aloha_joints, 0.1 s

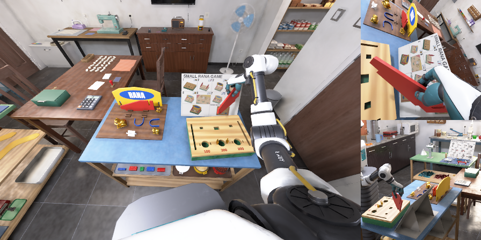R joints 45 36 78 48 -96 -41, 560 -456 1039, 0 -16 -99, 81 58 -9, 4, tips 16 36 124, 24 55 126, 7 55 125, -10 43 55, -22 42 51. Torso joints 387. Base. Head -14 49. Camera 76 -26 1485, 62 -15 -77, -24 -97 0
[0.792, 0.635, 1.369, 0.835, -1.680, -0.712, 0.04, 0.016, 0.036, 0.124, 0.024, 0.055, 0.126, 0.007, 0.055, 0.125, -0.010, 0.043, 0.055, -0.022, 0.042, 0.051, 0.387, 0.000, 0.000, 0.000, -0.240, 0.854]

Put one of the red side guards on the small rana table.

[0.792, 0.636, 1.371, 0.835, -1.681, -0.711, 0.00, 0.017, 0.054, 0.118, 0.022, 0.047, 0.123, 0.006, 0.045, 0.120, -0.010, 0.043, 0.055, -0.022, 0.042, 0.051, 0.387, -0.002, -0.011, 0.002, -0.241, 0.854]
